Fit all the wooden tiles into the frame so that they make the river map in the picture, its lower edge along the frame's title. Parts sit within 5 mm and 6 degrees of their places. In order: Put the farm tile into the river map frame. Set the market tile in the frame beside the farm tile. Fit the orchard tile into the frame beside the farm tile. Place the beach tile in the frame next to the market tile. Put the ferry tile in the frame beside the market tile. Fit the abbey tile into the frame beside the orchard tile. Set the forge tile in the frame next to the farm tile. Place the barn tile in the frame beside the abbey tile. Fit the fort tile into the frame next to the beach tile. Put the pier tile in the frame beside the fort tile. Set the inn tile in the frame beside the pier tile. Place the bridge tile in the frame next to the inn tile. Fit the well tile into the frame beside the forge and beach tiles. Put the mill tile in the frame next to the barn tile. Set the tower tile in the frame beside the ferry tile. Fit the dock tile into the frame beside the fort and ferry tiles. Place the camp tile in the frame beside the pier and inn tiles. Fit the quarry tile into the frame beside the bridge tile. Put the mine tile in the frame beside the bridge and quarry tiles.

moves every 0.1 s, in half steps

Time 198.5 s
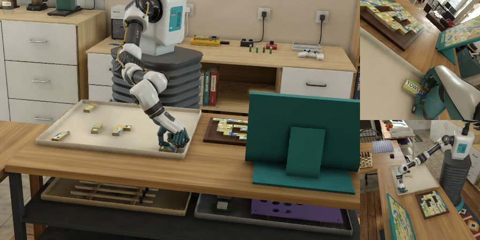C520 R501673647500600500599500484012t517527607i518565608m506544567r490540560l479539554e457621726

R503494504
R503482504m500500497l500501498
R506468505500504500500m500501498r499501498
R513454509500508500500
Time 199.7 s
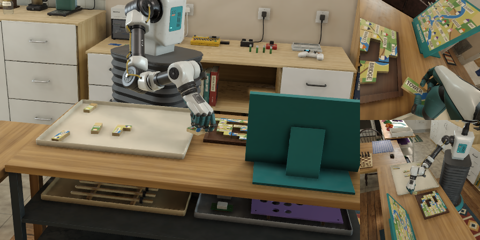C520 R528662662500600500566500425013t518527607i518565608m506545562r490543556l478542551e468639741

R591502551499564502500
R591502551499564502500
R591508551501564503500
R591514550501562503500
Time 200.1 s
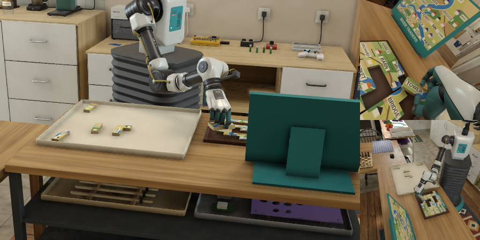C520 R546662672501600500527500404013t518527607i518565608m506545562r490543556l478542551e494642755

R590520549501560503500
R583522545499556502500
R565520536499544502500
R542516524499528502500
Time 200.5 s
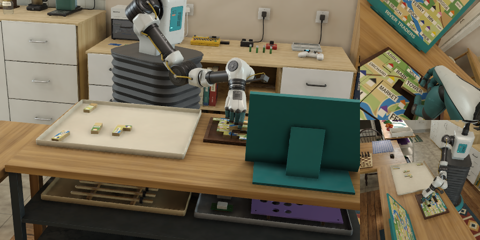C520 R562666681500600500489500401013t518527607i518565608m506545562r490543556l478542551e512635763

R520510510499514502500
hold
hold
hold
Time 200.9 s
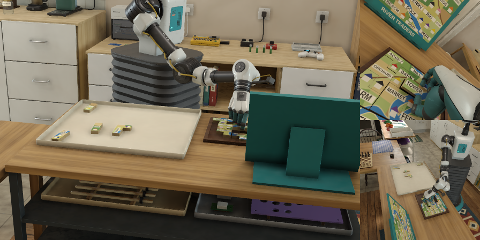C520 R564667682499600500483500401013t518527607i518565608m506545562r490543556l478542551e515634764

R502502501501498498500
R503504499504496497500
R501504498504496497500
R501504498504496497500
